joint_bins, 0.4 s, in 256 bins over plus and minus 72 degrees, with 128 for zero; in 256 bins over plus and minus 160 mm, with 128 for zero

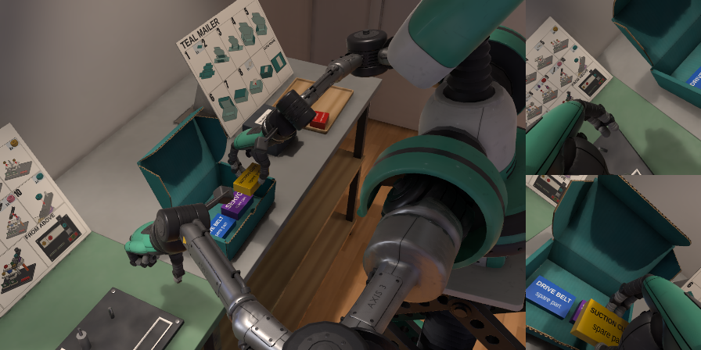R joints 85 27 -84 117 41 -96 89, 465 5 875, -1 0 -100, 100 -7 -1, 39, tips 16 18 124, 23 71 125, 7 72 125, -10 43 56, -22 42 51. L joints 50 90 -46 123 72 -50 24, 475 315 885, -1 -1 -100, -97 26 0, 56, tips 15 -12 125, 23 -83 125, 6 -82 125, -9 -40 65, -22 -39 59. Torso joints 203. Base. Camera 12 793 1635, 36 -68 -64, -89 -46 -1

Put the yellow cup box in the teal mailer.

127 105 123 99 124 138 122 64 128 128 128 128 128 128 128 128 128 128 128 128 128 128 128 128 128 128 128 128 128 128 149 128 128 128 128 128 128 128 128 128 128 128 128 128 128 128 128 128 128 128
